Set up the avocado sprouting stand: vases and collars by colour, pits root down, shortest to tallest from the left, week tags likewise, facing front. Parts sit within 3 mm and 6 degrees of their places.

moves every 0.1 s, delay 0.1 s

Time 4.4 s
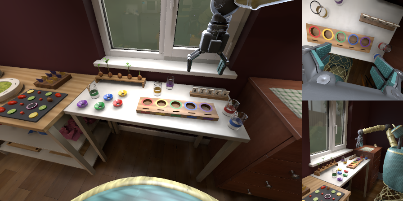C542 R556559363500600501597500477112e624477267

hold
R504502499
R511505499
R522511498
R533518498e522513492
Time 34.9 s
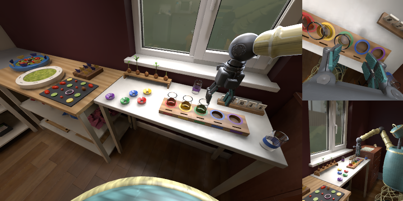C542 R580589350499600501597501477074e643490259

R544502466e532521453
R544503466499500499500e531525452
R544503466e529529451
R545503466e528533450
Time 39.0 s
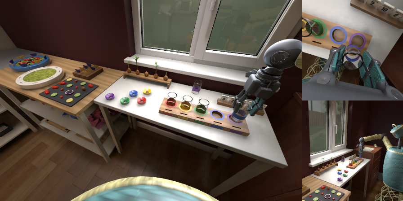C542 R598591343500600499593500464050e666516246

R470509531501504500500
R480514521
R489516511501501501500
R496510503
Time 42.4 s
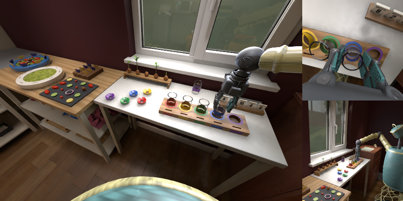C542 R589600352499600501592501461050e660512260

R500505500
R500505500
R500505500
R499505500
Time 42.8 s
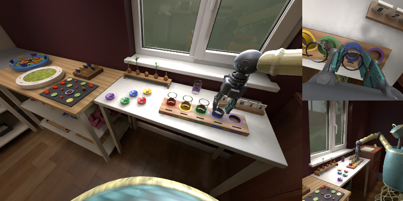C542 R589603353499600501592502461050e660512260

R499505499
R500499500
R500499500
hold
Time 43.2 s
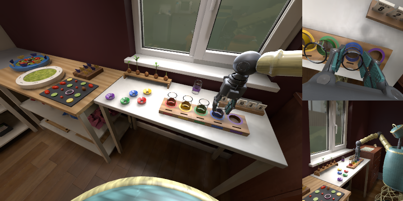C542 R589603352499600501592501461050e660512261

hold
hold
hold
R499500500500500500518
hold
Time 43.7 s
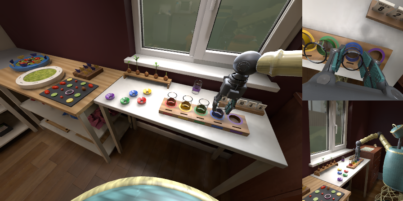C542 R589604352499600501592502461050e660512261

hold
hold
R500499500
R500492500
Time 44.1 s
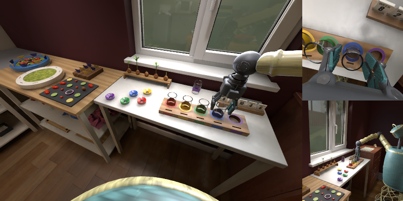C542 R588604352499600501592502461068e660512261

R500484500
R500475504
R500470510500500499500e494491500
R499472522501500499500e490491509
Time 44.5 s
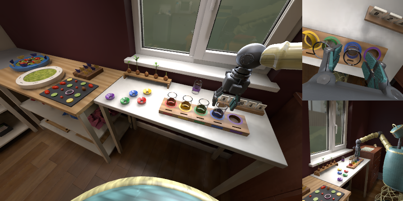C542 R589595354499600501592502461068e659510259

R498478532502500499500e486490518
R494487541503500498500e481490527
R490494546505500497507e477491533
R486500548505500497500e476494536
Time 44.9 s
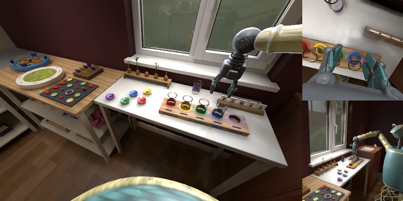C542 R587587371502600505592500461072e650505270

R484503548505500498500e475496537
R483507548504500498500e474499538
R483509547504500498500e474503538
R484512544e476506536
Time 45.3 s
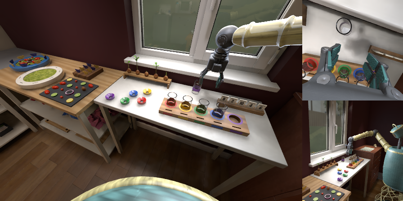C542 R581589390505599510592500461075e642504283

R487516540e479509533
R491518529502500500500e485509525
R495518517e493508515
R499511507e498505507
